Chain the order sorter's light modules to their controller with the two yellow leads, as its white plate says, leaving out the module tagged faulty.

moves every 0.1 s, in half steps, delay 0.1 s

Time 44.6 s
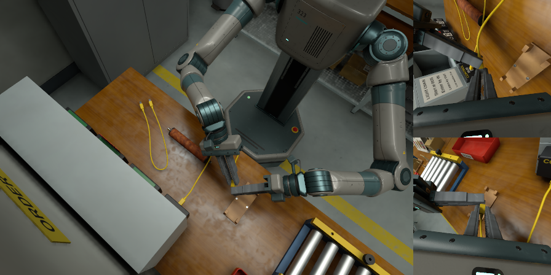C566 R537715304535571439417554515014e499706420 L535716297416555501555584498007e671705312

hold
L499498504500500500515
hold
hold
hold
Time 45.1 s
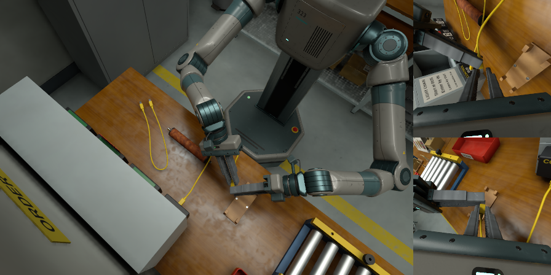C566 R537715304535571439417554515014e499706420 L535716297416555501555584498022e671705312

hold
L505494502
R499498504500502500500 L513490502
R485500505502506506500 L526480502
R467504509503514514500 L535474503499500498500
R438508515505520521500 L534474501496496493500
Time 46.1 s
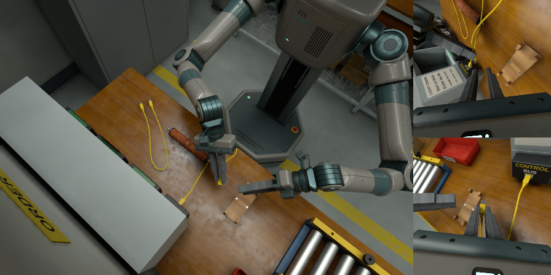C566 R523717307516577438413541528014e494703423 L542711297420560496560580497022e675700311

R361518537511528532500e472482524 L526482502485480463500
R359518534511530532500 L526480502485480463500
R362520528511530532500 L526480502485480463500
R370524517511530532500 L525480500485478463500
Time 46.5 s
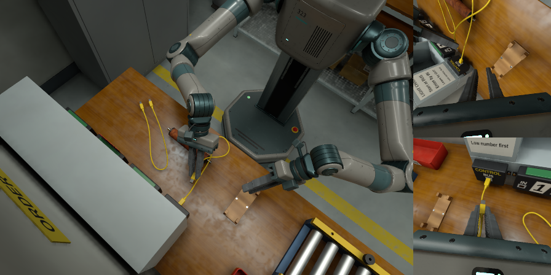C566 R500721312493581442413524544014e489700427 L546709297435574483575566500022e668692307

R386526505508528531500 L522482501485478463500
R415522493507524527500 L520486502486480467500
R445518487506520523500 L513488502488484470500
R471510489 L509492501493490479500
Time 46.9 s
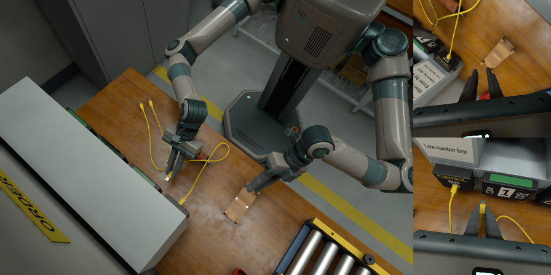C566 R481725313470581450419506559014e488697427 L550706297454584470587549505022e657684305

L504494501496494489500
hold
hold
hold
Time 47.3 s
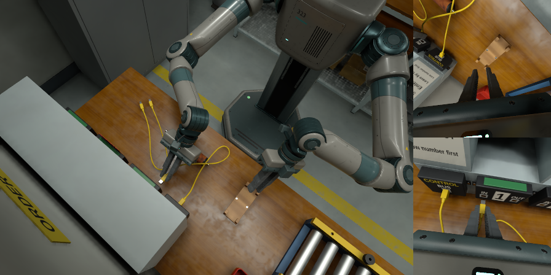C566 R477727311462580453422500563014e490696424 L551706297463587466591541508022e652680305

hold
hold
R503498501
L501500504
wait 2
L501498502
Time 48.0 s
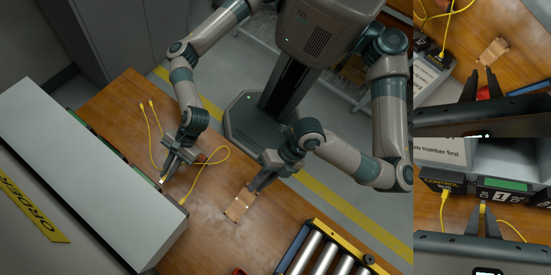C566 R477727311462580453422500563014e490696424 L551706297464587466591541508022e652680305

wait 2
R497498499500502500500
R494498494
R490496489
R490496489
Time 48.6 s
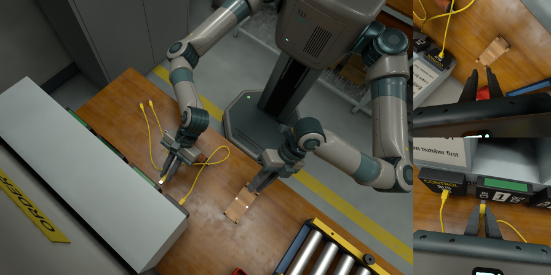C566 R477727311462580453423500564014e490696423 L551706297464587466591541508022e652680305

R489496487
R487498487
R487498486
R486498484
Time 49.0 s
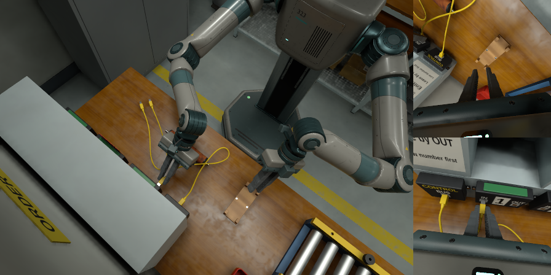C566 R475727308462580454423500564014e491695422 L551706297464587466591541508022e652680305

R485498482
R483498482
R483498482
R490498489
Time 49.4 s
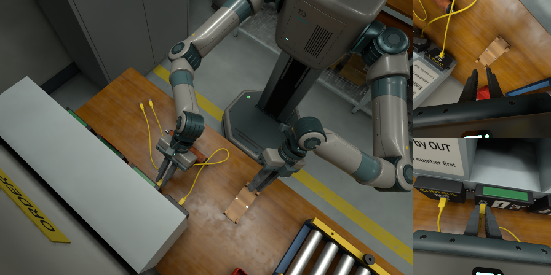C566 R473727306462581454423500564014e492693419 L551706297463586466591541508022e652680305

R497498499
R504498507
R505498509
hold
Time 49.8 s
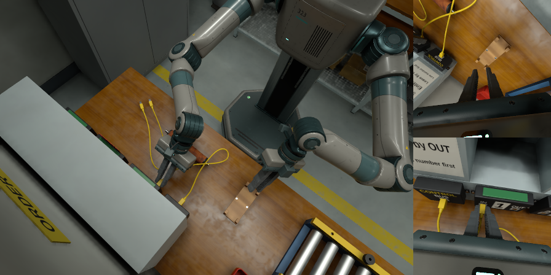C566 R473727306462580454423500564014e492693420 L551706297464587466591541508022e652680305

hold
hold
hold
hold
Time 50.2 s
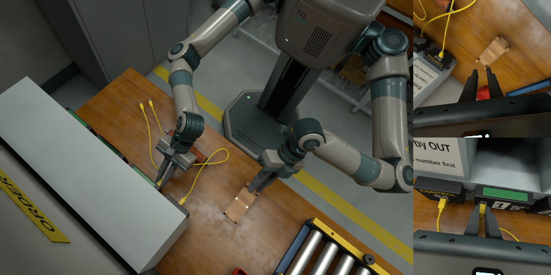C566 R473727306461579453423500564014e491694421 L551706297464587466591541508022e652680304

R506496506500500500516
hold
hold
hold
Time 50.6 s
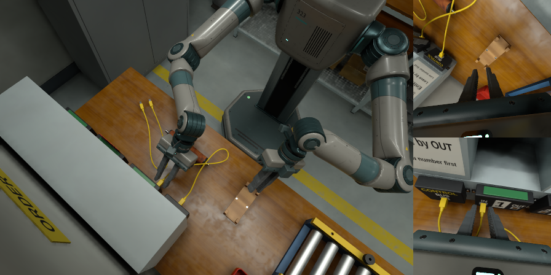C566 R474727307461579453423500564030e491694421 L551706297463587466591541508022e652680305

hold
R501494504
R506486511
R512474517
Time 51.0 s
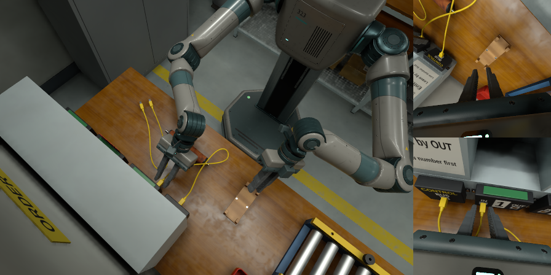C566 R474726307461580453423500564030e491694421 L551706297464587466591541508022e652680305

R520460527
R529446536
R543436553
R558430571
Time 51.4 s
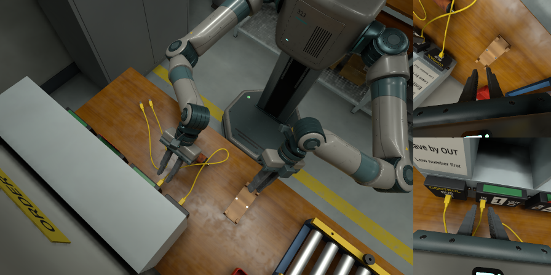C566 R477720311461579453423500564030e490693423 L551706297464587466591541508022e652680305

R570432586e469474532
R577438596e460454537
R577446594e456438538
R567456583e460432533
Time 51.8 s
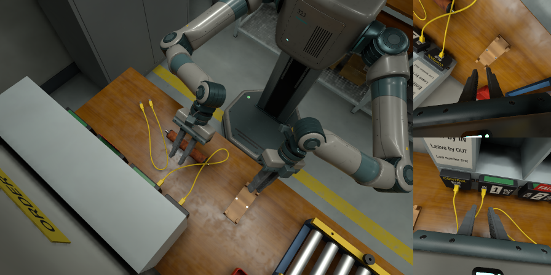C566 R488709325461579452423500564030e484689428 L551706297463587466591541508022e652680305

R549468562e474448522
R528482537
hold
hold
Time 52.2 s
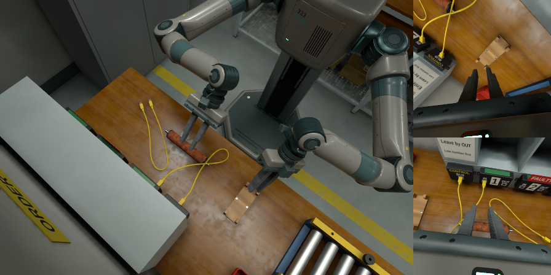C566 R496704334461579453423500564030e479680433 L551706297464587466591541508022e652680305

hold
hold
hold
B501495500
B503485500
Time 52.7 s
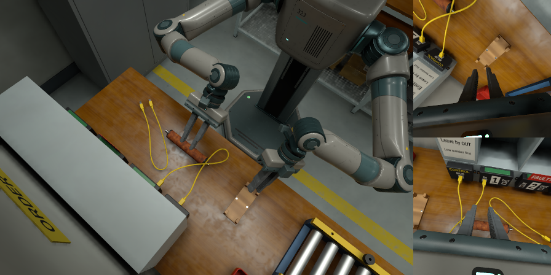C566 R496704334461579453423500564030e479680433 L551706297463587466591541508022e652680305

B504474500
B506464500
B508455499
B509448499
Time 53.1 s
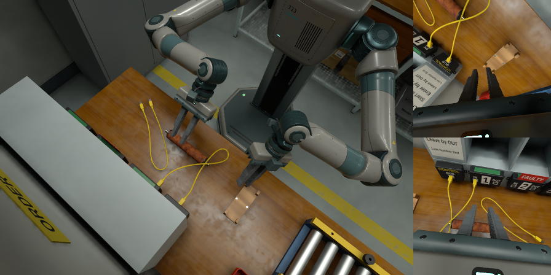C566 R485704341461579453423500564030e470680438 L540706303463587466591541508022e642680310

B510443500
B510439500
B511435499
B511434499
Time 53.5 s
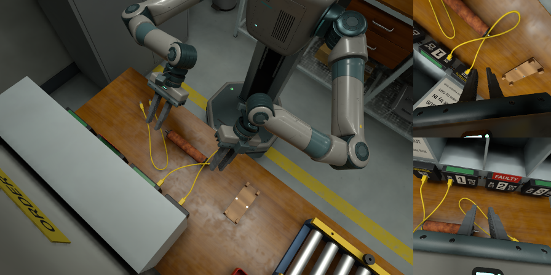C566 R462704354461580453423500564030e448680451 L517706316463587466591541507022e621680322

B511435499
B511438499
B510442499
B509447500
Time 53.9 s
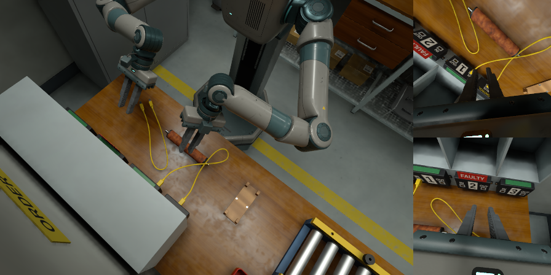C566 R437704369461580453423500564030e423680465 L491706331464587466591541507022e596680336

B507455500
B506463500
B505473499
B503483500
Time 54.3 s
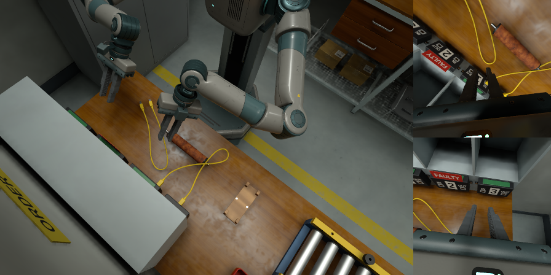C566 R420704379461580453423500564030e405680476 L475706341464587466591541507022e578680347

hold
hold
hold
hold
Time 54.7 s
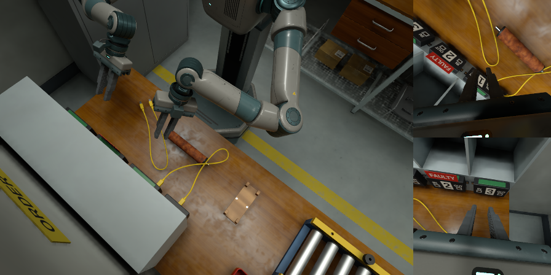C566 R419704380461579453423500564030e402680478 L473706342463587466591541507022e574680349

hold
hold
hold
hold
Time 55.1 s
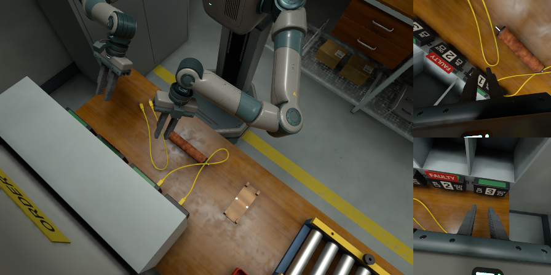C566 R418704380461580453423500564030e402680478 L473706342463587466591541507022e574680349

hold
R509504507504490501492 L503498503506494500508
R516512516509480501500 L504496505515486499500
R528520524514470504500 L506496506523478498500
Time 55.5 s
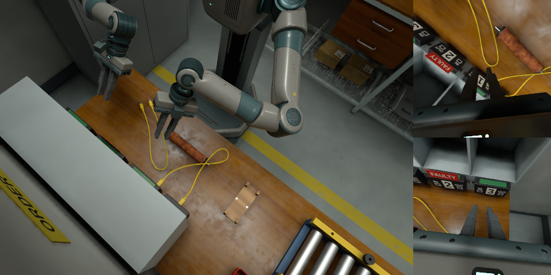C566 R419705380462580453422499562022e401680478 L473706342464587467591541509030e574680349

R535526534516464503500 L508494506529474498500
R543528538517460505500 L509496507531472498500e483484500
R548530540518458504500 L511494507533470497500e490474497
R549530542518458504500 L511494507531470498500e490474497
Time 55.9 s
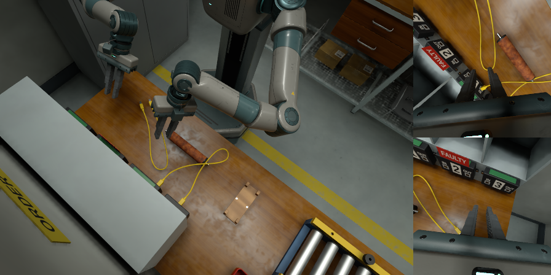C566 R425709385470583454411492544022e400680482 L474706343469592477588537529030e572679349

R549528542520458504500 L513494506531470498500e499476496
R549528542518458504500 L511496507533470497500e501470496
R549528542518456504500 L511494507533470497500
R549530542518458504500 L511494507533470497500
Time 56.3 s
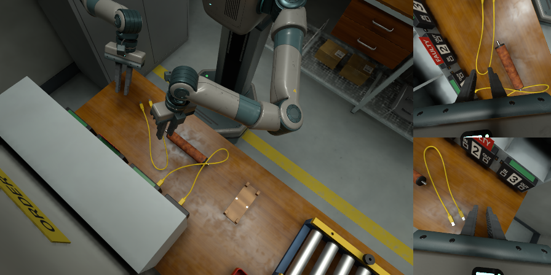C566 R433714392478587457403486520022e398681485 L476705344474596489582528550030e572675348

R546534541520458504500 L512494509533470497500
R545538537520458504500 L511494507531470498500e502494499
R543542532520458504500 L511496507532470500500e508488497
R536548525520458502500 L511494507532470500500e509484497
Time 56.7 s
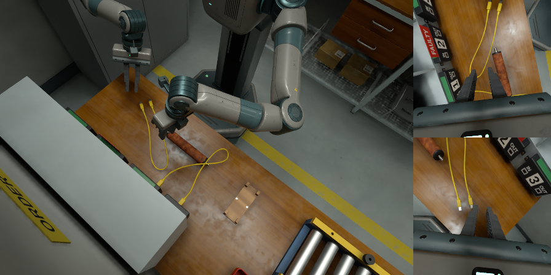C566 R440720398486591462402482494022e398681487 L478705345476597503572516568030e572673348

R529552517518458502500 L513496506531470498500e504496499
R518546509516464503500 L510494505529474498500
R510538503513470502500 L506496506523480498500
R504522501 L504498505515488499500
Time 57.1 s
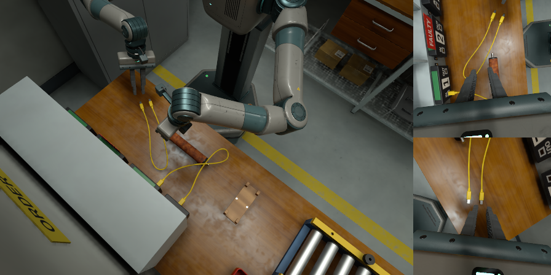C566 R445728401492595469406482470022e398683486 L479704345475595516560502580030e574671348

hold
hold
R501498502501498502500 L501496504
hold
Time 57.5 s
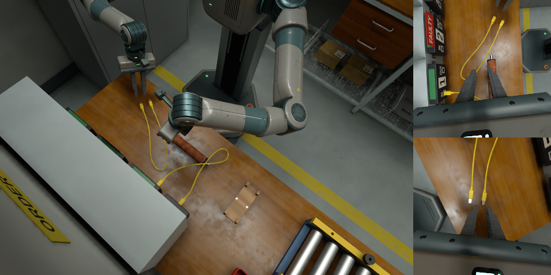C566 R445731400493596471408483465022e399684486 L480704345475595520557498582030e574672348

hold
L501498502
R498506501
R497518497499502498500
R495534493
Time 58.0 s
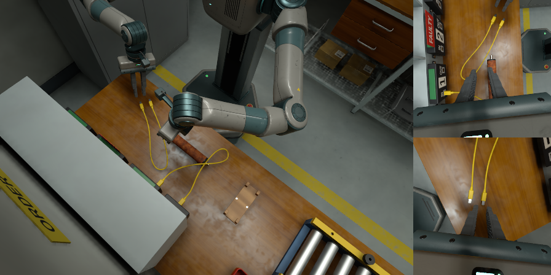C566 R445731400493596471408482464022e399684485 L480704345475595520557498582030e574672348

R495544487
R496544489
R499532490
R499518496
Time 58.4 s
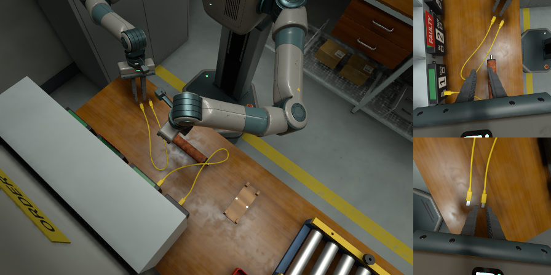C566 R444737398494596472408483465022e400687485 L480704345475595520557498582030e574672348

hold
hold
hold
hold
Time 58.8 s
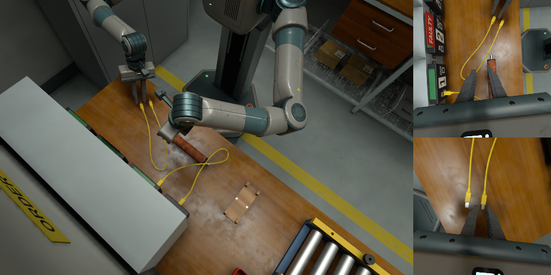C566 R444740397493596471408483465022e400689486 L480704345475595520557498582030e574672348

R501498502499500498478 L498498505504494499522
L493500511510490499500
L487500517516484499500
L482500521518482498500
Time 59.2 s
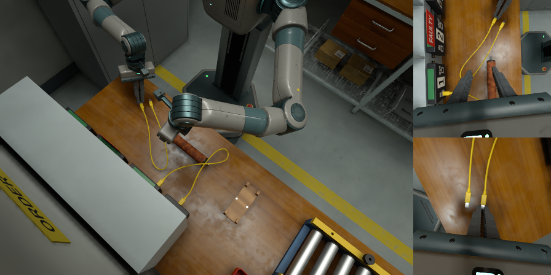C566 R444740397494596471408484465007e400689486 L479704346475594522554495584052e573672348

R501494502 L478500522518482498500
R501488502499496503500 L477500525520482497500
R500476500491490505500 L478500527520482497500
R501466497484482510500 L478498527520480497500
